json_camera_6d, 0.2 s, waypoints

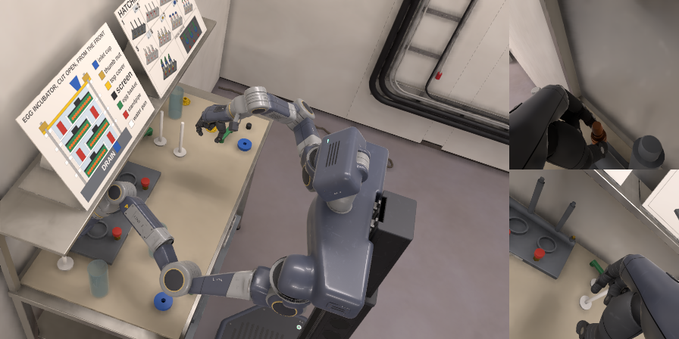R -148 -109 1706, -22 63 75, -92 -39 6, 25, tips 15 19 125, 15 75 125, 6 43 74, -10 40 66, -21 39 59. L -573 171 1579, -56 30 77, 61 -48 63, 6, tips 15 -32 124, 16 -62 125, 7 -44 66, -10 -41 58, -20 -38 54. Base. Camera 2344, 17 -64 -75
{"right": {"position": [-0.148, -0.109, 1.706], "rotation": [-0.330, 0.674, -0.661, -0.919, -0.390, 0.060], "gripper": 0.025, "thumb": [0.015, 0.019, 0.125], "index": [0.015, 0.075, 0.125], "middle": [0.006, 0.043, 0.074], "ring": [-0.010, 0.040, 0.066], "little": [-0.021, 0.039, 0.059]}, "left": {"position": [-0.573, 0.171, 1.579], "rotation": [-0.561, -0.823, -0.090, 0.606, -0.482, 0.633], "gripper": 0.006, "thumb": [0.015, -0.032, 0.124], "index": [0.016, -0.062, 0.125], "middle": [0.007, -0.044, 0.066], "ring": [-0.010, -0.041, 0.058], "little": [-0.020, -0.038, 0.054]}, "base": [0.000, 0.000, 0.000]}

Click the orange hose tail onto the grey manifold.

{"right": {"position": [-0.148, -0.109, 1.706], "rotation": [-0.330, 0.672, -0.663, -0.919, -0.389, 0.062], "gripper": 0.026, "thumb": [0.015, 0.019, 0.124], "index": [0.015, 0.074, 0.125], "middle": [0.006, 0.044, 0.074], "ring": [-0.010, 0.040, 0.066], "little": [-0.021, 0.040, 0.059]}, "left": {"position": [-0.571, 0.174, 1.582], "rotation": [-0.561, -0.823, -0.090, 0.606, -0.482, 0.633], "gripper": 0.000, "thumb": [0.017, -0.052, 0.117], "index": [0.019, -0.042, 0.118], "middle": [0.007, -0.044, 0.066], "ring": [-0.010, -0.041, 0.058], "little": [-0.020, -0.038, 0.054]}, "base": [0.000, 0.000, 0.001]}
